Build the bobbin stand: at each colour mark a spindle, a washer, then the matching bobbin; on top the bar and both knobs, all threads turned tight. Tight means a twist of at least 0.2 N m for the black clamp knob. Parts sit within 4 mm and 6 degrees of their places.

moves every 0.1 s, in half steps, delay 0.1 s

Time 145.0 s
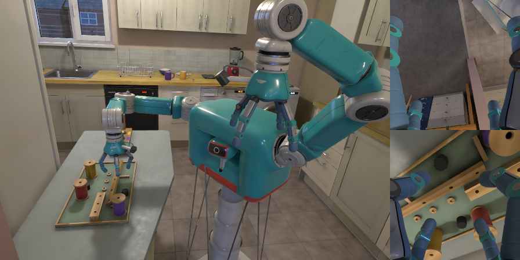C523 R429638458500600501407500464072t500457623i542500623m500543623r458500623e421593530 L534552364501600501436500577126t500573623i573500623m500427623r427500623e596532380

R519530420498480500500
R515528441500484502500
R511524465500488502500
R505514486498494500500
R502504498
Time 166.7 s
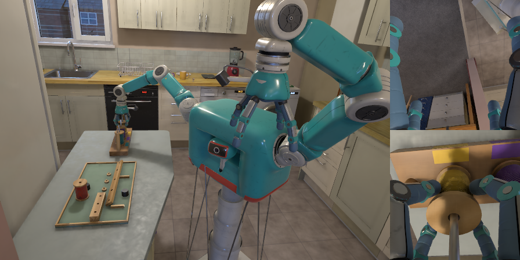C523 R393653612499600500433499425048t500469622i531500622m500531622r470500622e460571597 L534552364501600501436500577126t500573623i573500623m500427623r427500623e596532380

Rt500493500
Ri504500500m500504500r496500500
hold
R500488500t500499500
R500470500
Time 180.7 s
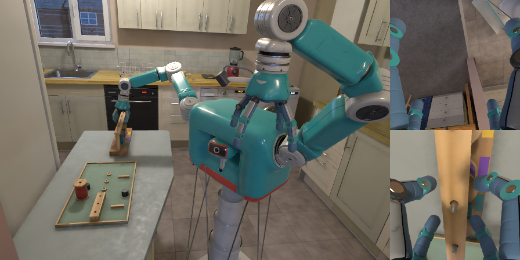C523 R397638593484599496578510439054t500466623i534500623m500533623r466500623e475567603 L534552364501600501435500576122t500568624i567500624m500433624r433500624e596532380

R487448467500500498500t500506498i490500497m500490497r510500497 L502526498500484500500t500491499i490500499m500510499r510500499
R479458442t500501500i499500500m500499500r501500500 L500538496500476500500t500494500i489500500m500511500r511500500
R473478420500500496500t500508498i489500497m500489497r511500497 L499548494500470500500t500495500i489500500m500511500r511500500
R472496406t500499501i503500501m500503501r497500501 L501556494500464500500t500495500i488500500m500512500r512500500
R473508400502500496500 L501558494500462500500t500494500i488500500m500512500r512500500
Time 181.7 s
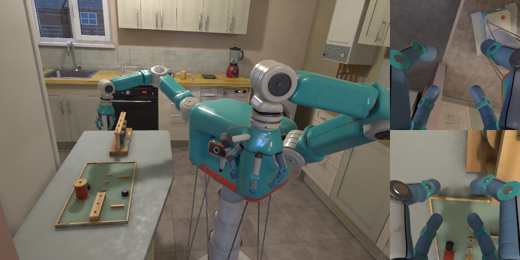C523 R387634550490600497579506439047t500470623i531500623m500530623r469500623e454571593 L535580361501600501404500529063t500543623i534500623m500466623r466500623e605541373

R488526403500500496500 L501558494500462500500t500497500
R490528403500500496500 L501558494500464500500t500494499i488500497m500512497r512500497
R492530402500500496500 L502558496500464502500t500496500i499500500m500501500r501500500
R496530404 L504558496500462502500t500493499i493500498m500507498r507500498e509526483
R498528404500500498500 L503558494500462500500t500497500i505500501m500495501r495500501
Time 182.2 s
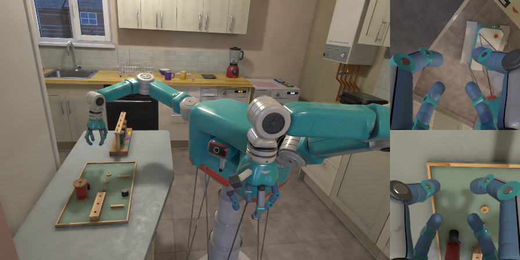C523 R385642523494600498579503439047t500470623i531500623m500530623r469500623e437579580 L536597360500600501400500493046t500533623i527500622m500473622r473500622e607547369

R500530404502500496500e454522430 L503560494498464500500i504500501m500496501r496500501
R502532403502500496500 L502558496498464500500
R504532403500500496500 L502558496500462500500e501522486
R506534405500500496500 L503558494500462502500
R508532407500500496500 L503558494500464502500
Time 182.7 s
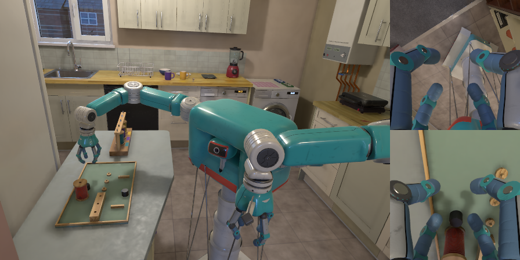C523 R386652496498600499579501439047t500470623i531500623m500530623r469500623e426586560 L536614358500600500409500459047t500531623i530500623m500470623r470500623e608552366

R513530413 L502554496500466500500
R512524427500500498500 L502544498500472500500
R509518445 L502532498500480500500e499516490
R507510467 L502520498500486502500e501516492
L502512500498490502500e502508496
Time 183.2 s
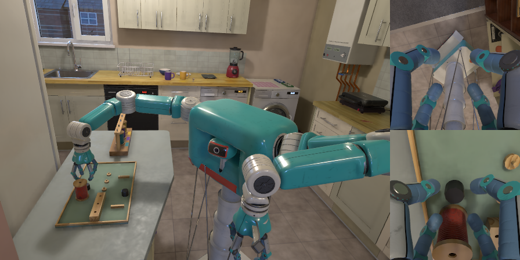C523 R389659476500600500579500439047t500470623i531500623m500530623r469500623e421594541 L537627357500600500423501436048t500531623i530500623m500470623r470500623e607557363

R502498500 L502506502
L502500502500498500500
hold
hold
hold
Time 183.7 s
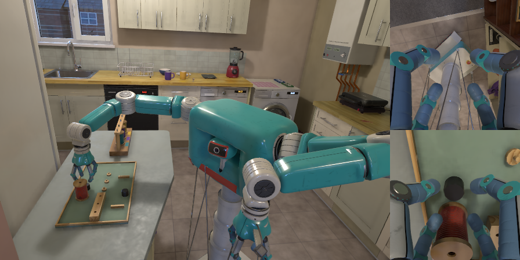C523 R389659475500600500579500439047t500470623i531500623m500530623r469500623e421594540 L537628357500600500425500433048t500531623i530500623m500470623r470500623e607558362

hold
L502494502
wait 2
L502496502
hold
R500498500500502500500
R500508498500506500500
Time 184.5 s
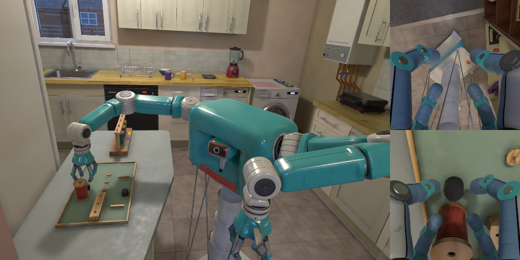C523 R389659475500600500579500439047t500470623i531500623m500530623r469500623e421594540 L537628357500600500425500433048t500531623i530500623m500470623r470500623e608558362

R501520494500508498500
R499530494500506500500
R500534498
R502530502
R502522502
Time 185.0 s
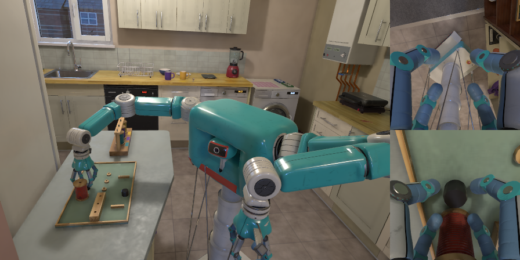C523 R389666474500600500576500435047t500470623i531500623m500530623r469500623e421598538 L537628357500600500425500433048t500531623i530500623m500470623r470500623e608558362

hold
R500502500
hold
hold
R502496502t500504500i497500500m500496500r503500500
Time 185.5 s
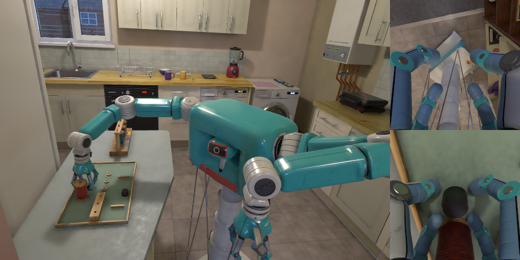C523 R389669474500600500576500435047t500470623i531500623m500530623r469500623e421599538 L537628357500600500425500433048t500531623i530500623m500470623r470500623e608558362

Rt500512500i489500500m500489500r511500500
Rt500512500i489500500m500489500r511500500
Rt500505500i489500500m500490500r511500500
Rt500504500i495500500m500495500r505500500
Rt500501500i499500500m500499500r501500500
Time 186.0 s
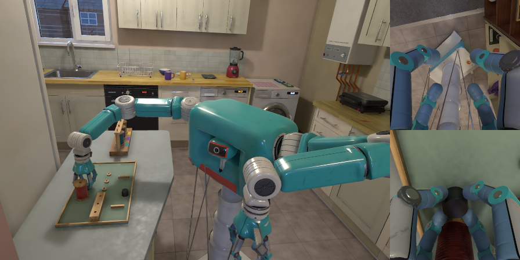C523 R389669474500600500576500435027t500480623i520500623m500520623r480500623e421599538 L537628357500600500425500433048t500531623i530500623m500470623r470500623e608558362

Rt500508497i492500496m500491496r508500496
Rt500513493i484500491m500482491r517500491
R500496500t500514492i482500490m500480489r519500490 L500498502500498500500
R500480500t500511495i487500494m500485492r514500493 L502498502500480500500
R502462500500496500500t500510495 L502498500500458500500
R502442502500486500500 L502496500500450500500
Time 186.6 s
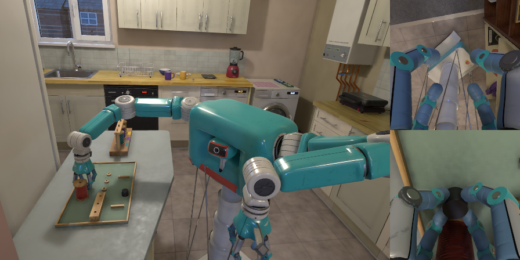C523 R389668474500600500576500435023t500483622i518500622m500519623r481500622e421599538 L537628357500600500430500429048t500531623i530500623m500470623r470500623e608558362

R502426500500476500500m500485493e500462504 L500496502500450500500
R506416498500468500500 L500498502500450500500
R511408493500464500500 L502498500500448502500
R521408484500464500500 L502498500500448502500
R528412476500464500500 L502498502500450500500
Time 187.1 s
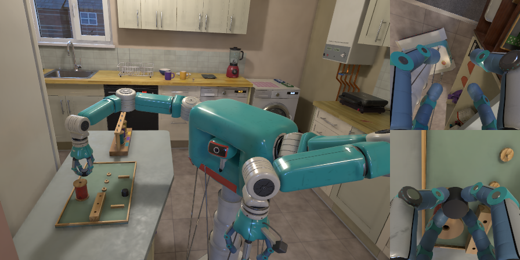C523 R390648473500600500589500455023t500482623i518500622m500519622r481500622e421589539 L537628357500600500471500404048t500531623i530500623m500470623r470500623e607557363

R531418465500462500500 L502496502500450500500
R532426455500462500500 L500496502500450500500
R533434443500464500500e504472448 L502498502500448502500
R528442433500464500500e507474437 L502498500500448502500
R518454424500464500500e509482421 L502498500500450500500
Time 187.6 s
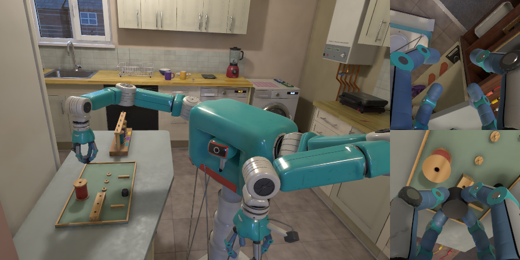C523 R398627463500600500599500489023t500482623i518500622m500519622r481500622e422581531 L537628358500600500519500402048t500531623i530500623m500470623r470500623e607557363

R505468417500464500500 L500498500500450500500
R493488420500466500500 L500498502500448500500
R484502429500470500500 L502496502500448500500e503512494
R484514453500476500500 L502496502500450500500
R490520475498484500500t500511494i486500493m500484492r515500492 L502498500500454502500
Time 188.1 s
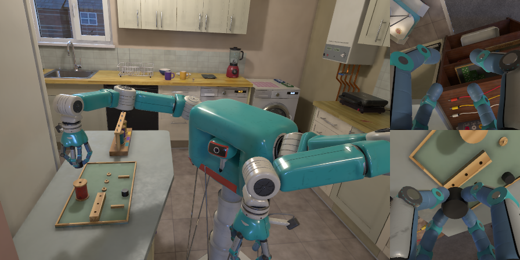C523 R399621441501600500598499522023t500482623i518500622m500519622r481500622e427579507 L537628357500600500563500422048t500531623i530500623m500470623r470500623e607557362

R495514492498492500500t500510495i487500494m500485493r514500493 L500496502500470502500
hold
R500496502500500502500
R500496502
hold
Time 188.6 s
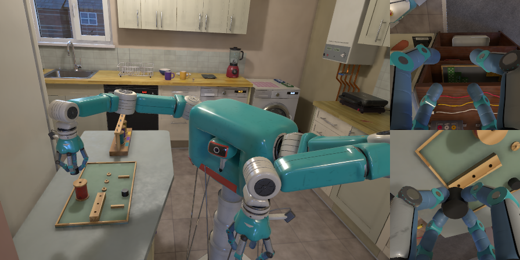C523 R398624438500600500596500529023t500482622i518500622m500519622r481500622e429581503 L537628357500600500579500439048t500531623i530500623m500470623r470500623e608558362

L502498502 B499500504
B498500512
B498500522
R506496499 B497501531
B495502539
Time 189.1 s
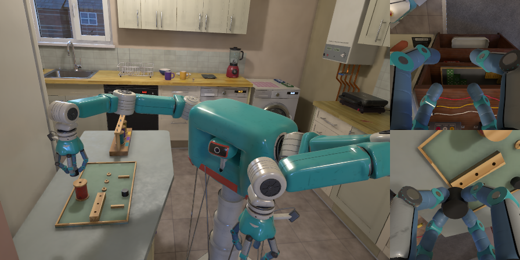C523 R399624434500600500595500532023t500482622i518500622m500519622r481500622e429581500 L541628358500600500581500441048t500531623i530500623m500470623r470500623e612558365

L504498500 B494503547
B494504554
B493506561
R500498498 L500498500 B492507568
B492509576
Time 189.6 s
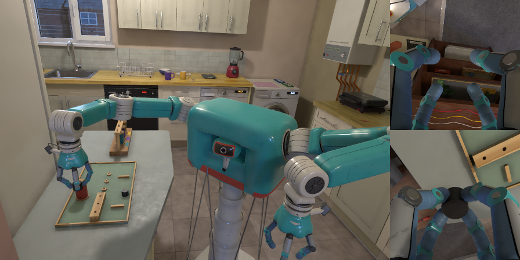C523 R412624413500600500588500547023t500482622i518500622m500519622r481500622e429581482 L564628361500600500589500455048t500531623i530500623m500470623r470500623e633558380

R502498500 B491511583
R502498498 L502498500 B491513587
R500498500 B491516593
L502498500 B490518595
B490521592
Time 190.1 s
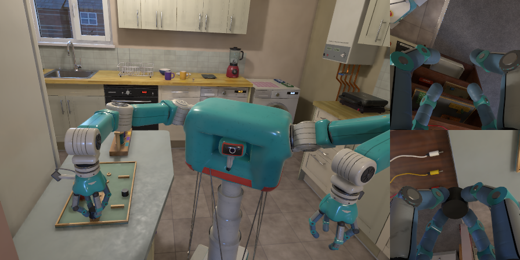C523 R438624383500600500572500569023t500482622i518500622m500519622r481500622e436581455 L598628374500600500598500481048t500531623i530500623m500470623r470500623e659558410

R498498500 B490523596
B490526594
B490529588
B490532586
B490535579
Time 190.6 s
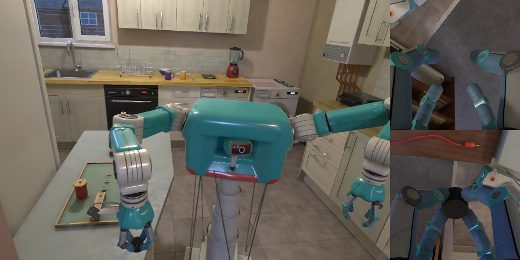C523 R474624358500600500549500587023t500482622i518500622m500519622r481500622e452581426 L630628397500600500599500510048t500531623i530500623m500470623r470500623e678558449

R500498500 B490538570
B491540568
B492542562
B492545545
L498498496 B492547532
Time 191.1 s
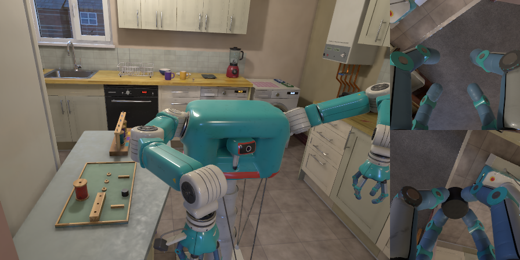C523 R510624345500600500526500597023t500482622i518500622m500519622r481500622e471581405 L651628421500600500594500535048t500531623i530500623m500470623r470500623e684558484

R490496503i488499495m501485493r514499494 B493547536
B494548536
R506496503 B497550522
B495550514
R498498502 B488551496
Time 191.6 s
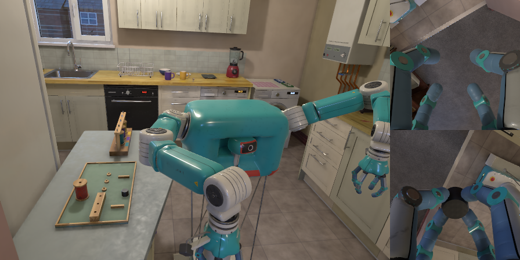C523 R520624344500600500519500598023t500482622i518500622m500519622r481500622e476581402 L656628429500600500591500541048t500531623i530500623m500470623r470500623e684558494

Rt500511495i486499494m501484492r515499493 L496496502 B477550492
R497492510i487499494m501485492r514499493 B467548490
Ri488499494m501485492r514499493 B457546482
Ri488499495m501485493r514499494 B449544474
R498498502i488499495m501485493r514499494 B443542467
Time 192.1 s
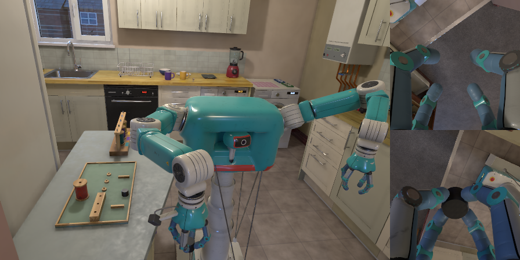C523 R499624365500600500531500595023t500482623i518500622m500519622r481500622e463581428 L645628433500600500596500529048t500531623i530500623m500470623r470500623e681558494

Ri488499495m501485493r514499494 L498496502 B439539464
Ri487499494m501485493r514499493 B435536461
B435533460
R500496502 B438529464
B442526468
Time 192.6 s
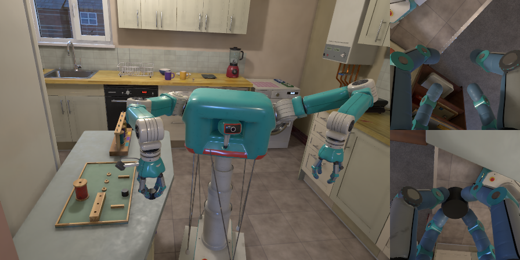C523 R469624414500600500551500586023t500482623i518500622m500519622r481500622e448581483 L626627448500600500600500508048t500531623i530500623m500470623r470500623e675558499

B448524473
Ri487499494m501485493r514499493 B457521483
Ri487499494m501485493r514499493 B467519492
Ri487499494m501485493r514499493 B478518501
R500500496i487499494m501485493r514499494 L502500498
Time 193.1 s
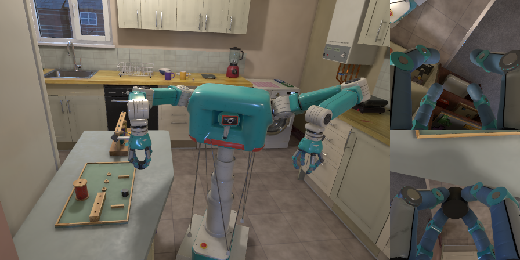C523 R454624452500600500564500577023t500482623i518500622m500519622r482500622e444581523 L615628461500600500600500492048t500531623i530500623m500470623r470500623e671558503

Ri487499494m501485493r514499494 L502500498 B495517512
Ri487499494m501485493r514499493 B497517496
Ri487499494m501485493r514499493 B499518482
Ri487499494m501485493r514499493 B500518470
R500496504i487499494m501485493r514499493 L500496502 B501517457
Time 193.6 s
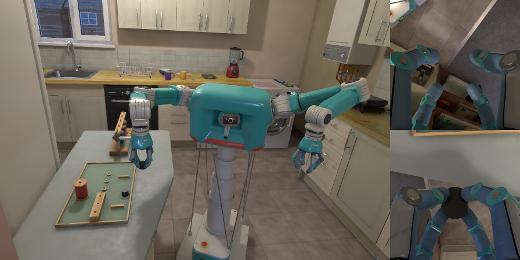C523 R456624452500600500563500577023t500482623i518500622m500519622r482500622e445581523 L616628462500600500600500493048t500531623i530500623m500470623r470500623e672558506

Ri487499494m501485493r514499493 B502516452
Ri487499494m501485493r514499493 L496498498 B504514448
Ri487499494m501485493r514499494 B505513441
R500498500i487499494m501485493r514499494 B505511433
R496498502i487499494m501485493r514499493 B506509428
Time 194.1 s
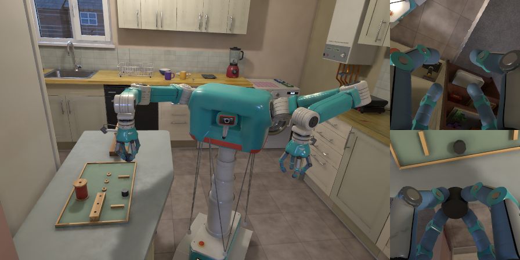C523 R438624466500600500575500567023t500482623i518500622m500519622r482500622e438581538 L598628451500600500597500477048t500531623i530500623m500470623r470500623e660558485

Ri487499494m501485493r514499493 B507506426
Ri487499494m501485493r514499493 B508504421
Ri487499494m501485493r514499493 L498498500 B510502418
R498498502i487498494m501485493r514498493 B511499417
Ri487498494m502485493r514498493 B511496414
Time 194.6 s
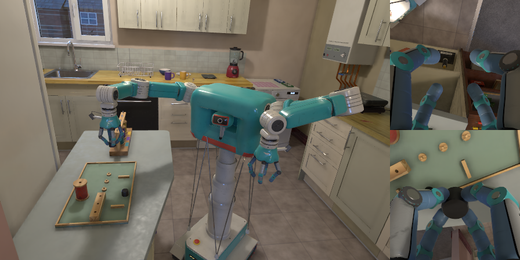C523 R413624496500600500589500545023t500482623i518500622m500519622r482500622e432581565 L564628440500600500588500453048t500531623i530500623m500470623r470500623e632558456

Ri487498494m502485493r514498494 B512493415
Ri487498494m502485493r514498494 B514490420
Ri487498494m502485493r514498493 B514487426
Ri487498494m502485493r514498493 B514484432
Ri487498494m502485493r514498493 B514481440
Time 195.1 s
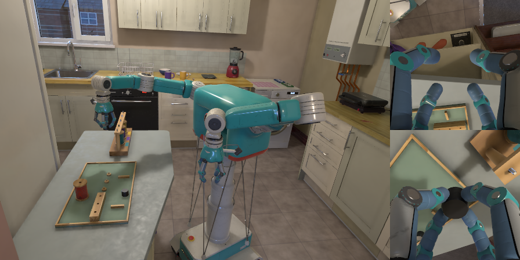C523 R392624542500600500599500511023t500482623i518500622m500519622r481500622e434581601 L514628438500600500567500425048t500531623i530500623m500470623r470500623e585558430

Ri487498494m502485493r514498493 B512478443
Ri487498494m502485493r514498493 B510476444
Ri487498494m502485493r514498493 L502498502 B509473449
Ri487498494m502485493r514498494 B508470453
Ri487498494m502485493r514498494 B507467456
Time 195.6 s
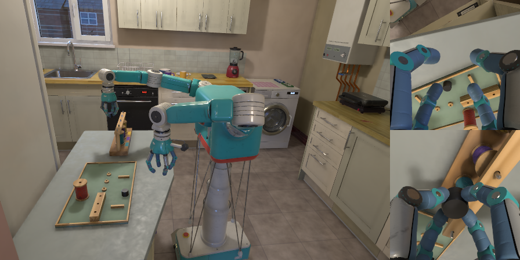C523 R386624584500600500598500482023t500482623i518500622m500519622r482500622e443581628 L472628448500600500542500409048t500531623i530500623m500470623r470500623e536558420

R500498500i487498494m502485493r514498494 B506465460
Ri487498494m502485493r514498493 B505462465
Ri487498494m502485493r514498493 B505460471
Ri487498494m502485493r514498493 B505458476
Ri487498494m502485493r514498493 B506456482
